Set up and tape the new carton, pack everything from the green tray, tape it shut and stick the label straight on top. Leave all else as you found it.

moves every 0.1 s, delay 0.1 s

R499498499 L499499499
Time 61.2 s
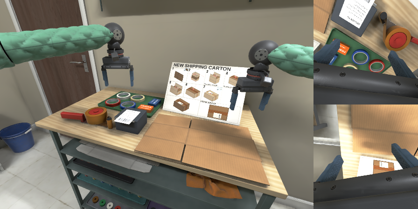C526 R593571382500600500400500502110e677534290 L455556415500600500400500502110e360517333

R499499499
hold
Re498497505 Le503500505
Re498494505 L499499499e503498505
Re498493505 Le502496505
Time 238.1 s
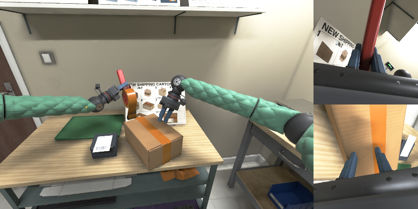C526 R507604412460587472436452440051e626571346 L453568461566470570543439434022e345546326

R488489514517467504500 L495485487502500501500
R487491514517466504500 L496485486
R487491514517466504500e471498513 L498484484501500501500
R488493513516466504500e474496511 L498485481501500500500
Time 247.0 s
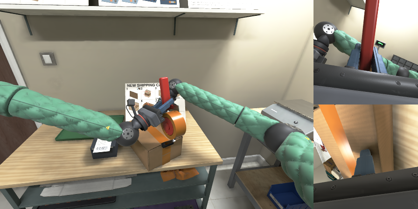C526 R502612423458586473572550548000e614584350 L513561387575464556553481417024e359529336

L485498523505499501500e495504497
L486498523e496505498
L486499524506499502500e495506498
L486501522505499502500e496508499
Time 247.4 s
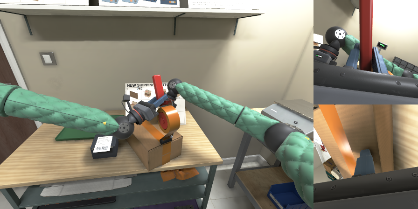C526 R502612423458587473572550548000e614584350 L507560396574464556553479418027e356530334

L486502520503499501500e496508499
L486502520e496508499
L485502522500500500500e496509499
L481503529497500498500e495510499
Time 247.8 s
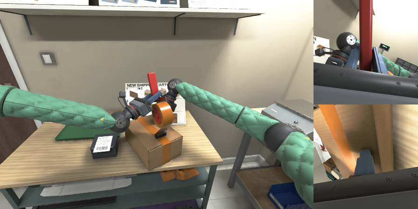C526 R502612423458587473572550548000e614584350 L501560405574463557553480418027e353531332

L476504537492500495500e495511499
L472506541490500493500e496512500
L472507542489500493500e499513502
L473508541489499494500e499512502
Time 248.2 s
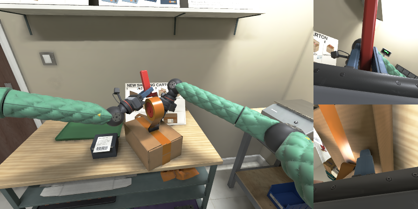C526 R502612423458587473572550548000e615584350 L491561421571464561550464421024e350535330

L473508541489499494500e500513503
L473509540489500493500e502514505
L474510540489500493500e505512507
L474512540488499493500e505512507
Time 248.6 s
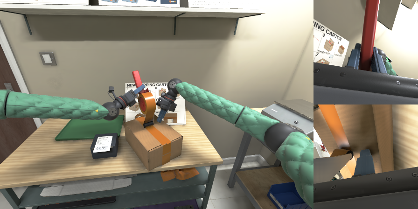C526 R502612423458587473572550548000e615584350 L480565438567468567545445429024e348539329

L476512538489499494500e506513508
L476513537489500494500e507513509
L476514536489500494500e509511510
L476516536489499493500e510513511
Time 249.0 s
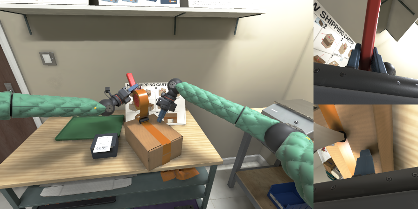C526 R502612423458587473572550548000e615584350 L469570455564473573538429441023e349543330

L479515533490499494500e511514512
L487509520495500497500e510509510
L496503506
hold
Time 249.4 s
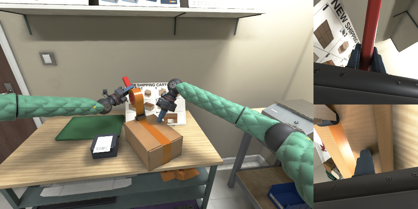C526 R503612423458587472572550548000e615583350 L462576466561478576531418452023e351546332

hold
L500498501
L498498505
L497497506
L497495505
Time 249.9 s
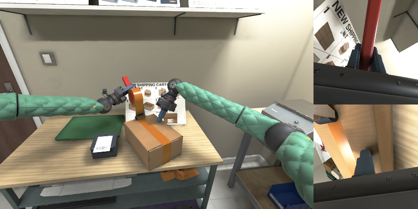C526 R503612423458587473572550548000e615584350 L461576468561478576531418452023e351546333

L497497506
L496500507
L496504507
L496507506
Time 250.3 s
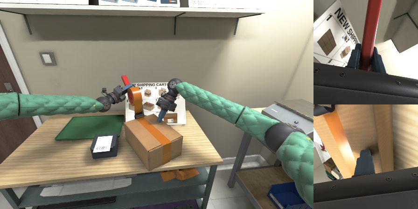C526 R503612423458587473572550548000e615584350 L459576471561478576531418451023e352546333

L499510503
L501512499
L501504498
L502500496499500499500
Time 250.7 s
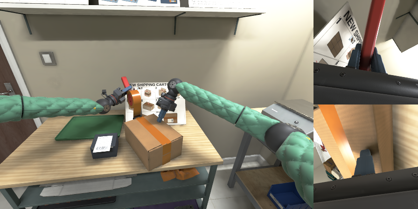C526 R503612422458586472572550548000e615583349 L458580473562478575533420449022e353549334

L504499494e507501506
L505498494
L504497496
L502498497498500499500
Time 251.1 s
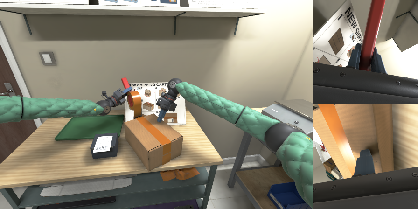C526 R503611422458587472572550548000e615583349 L459581471562477575533420449022e353549334

L502499498
hold
hold
L502501497
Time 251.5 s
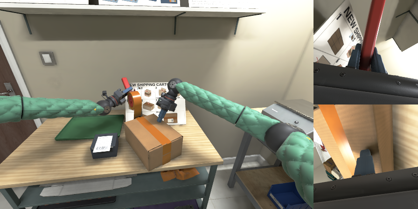C526 R503611422458587472572550548000e615583349 L459581471562477575533421449022e353549334

L502504497
L502508497
L503511497
L503513498
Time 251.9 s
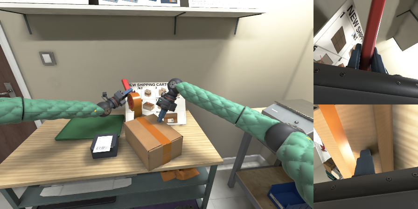C526 R503611422458587472572550548000e615583349 L459583471561477575534421449022e353550334

L503514498
L502514498e509509508
L502512497e510507509
L502507497
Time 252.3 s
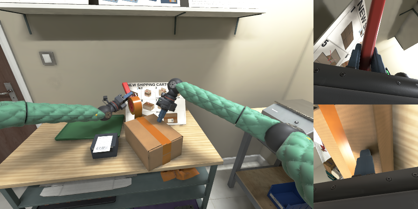C526 R503612422458587472572550548000e615584349 L459590471561477575533421448022e354553335

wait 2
L503499498
L503498497
L505494494500500500500
L508490490503500502500
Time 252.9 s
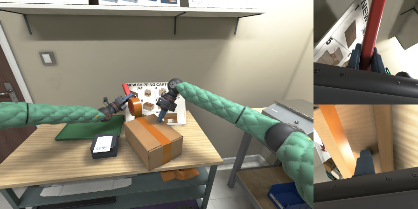C526 R503612422458587472572550548000e615583349 L459591470561477575534421448022e354553335

L507491492502500502500
hold
L502498498
hold
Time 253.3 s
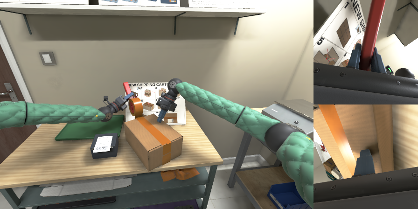C526 R503612422458587473572550548000e615583349 L461589468562475574537426444022e353553335

L502498497
L505494493501500500500
L507491490503501502500
L506492492502500501500
hold
